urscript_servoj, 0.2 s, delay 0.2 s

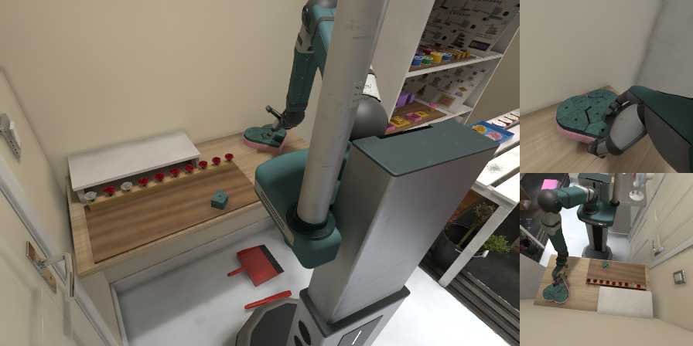R joints 15 58 111 -36 48, 631 -113 111, 43 35 -83, 63 -78 -1, 40, tips 15 9 125, 15 84 125, 7 43 74. Torso joints 833. Base. Camera -331 417 734, 70 -36 -61, -41 -91 6
servoj([0.2558, 1.0051, 1.9321, -0.6320, 0.8413])
rq_move(149)
set_thumb([0.015, 0.009, 0.125])
set_index([0.015, 0.084, 0.125])
set_middle([0.007, 0.043, 0.074])
set_torso([0.833])
set_base([0.000, 0.000, 0.0000])

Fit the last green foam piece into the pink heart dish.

servoj([0.0965, 0.8799, 2.1510, -0.6014, 0.5285])
set_index([0.015, 0.085, 0.125])
